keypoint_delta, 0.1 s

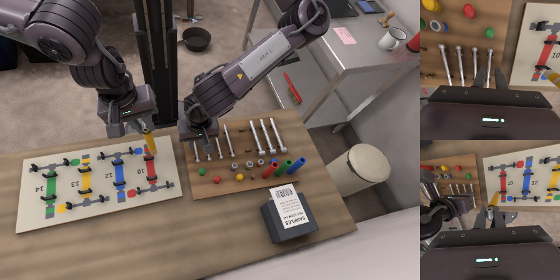R -104 500 300, 23 97 6, -95 24 -23, 17. L 29 650 337, 0 100 0, -98 0 -20, 22. Base. Camera 1522, 10 87 48, 99 -11 0

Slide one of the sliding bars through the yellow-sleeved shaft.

R500499500484505496516497504 L502509500 B500500500
